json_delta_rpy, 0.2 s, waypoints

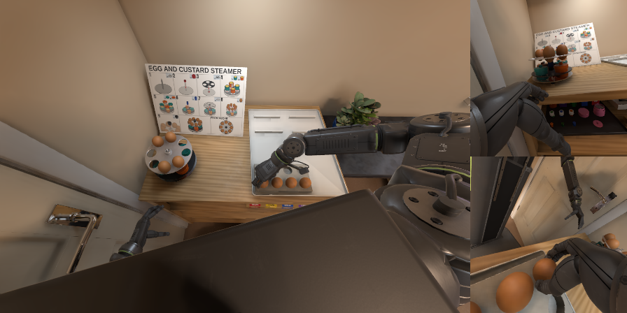R 302 -184 43, 0 0 -100, -25 97 0, 35, tips 13 17 105, 20 64 105, 5 64 105, -8 33 50, -18 33 45. L 265 216 9, 27 -57 -78, -96 -9 -27, 81, tips 13 10 103, 18 -89 104, 3 -90 105, -11 -90 102, -24 -88 86. Base. Head -15 60. Camera 115 -18 631, 48 -13 -87, -26 -97 0

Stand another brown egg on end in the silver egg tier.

{"right": {"position": {"x": 0.6, "y": 1.3, "z": 14.7}, "grip": 0.25, "thumb": {"thumb_x": 0.6, "thumb_y": 11.9, "thumb_z": -2.4}, "index": {"index_x": -0.7, "index_y": -4.9, "index_z": -0.7}, "middle": {"middle_x": -0.1, "middle_y": -5.8, "middle_z": -1.5}, "ring": {"ring_x": 0.0, "ring_y": 0.1, "ring_z": -1.3}, "little": {"little_x": 0.3, "little_y": 0.0, "little_z": -0.7}}, "left": {"position": {"x": 0.2, "y": 0.0, "z": 0.0}, "rotation": {"roll": -0.1, "pitch": 0.0, "yaw": 0.0}}, "base": {"forward": -0.2, "left": 0.1, "turn_left": 0.0}}
